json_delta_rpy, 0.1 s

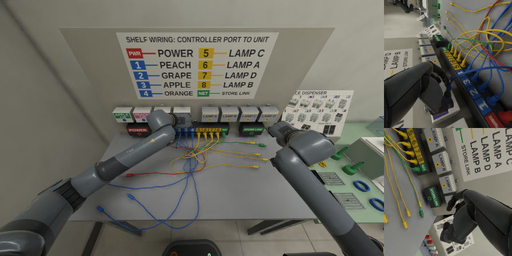R 472 -375 211, 26 -53 -81, 96 22 17, 16, tips 17 24 108, 26 68 109, 6 44 75, -13 40 67. L 639 36 165, 77 15 -63, -11 99 9, 1, tips 17 -33 107, 25 -56 109, 6 -45 63, -14 -43 56. Base. Camera 130 -2 622, 72 -2 -70, -3 -100 0

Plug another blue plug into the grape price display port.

{"left": {"thumb": {"thumb_x": -0.1, "thumb_y": -0.1, "thumb_z": -1.0}, "index": {"index_x": -1.0, "index_y": 1.0, "index_z": -1.0}}}
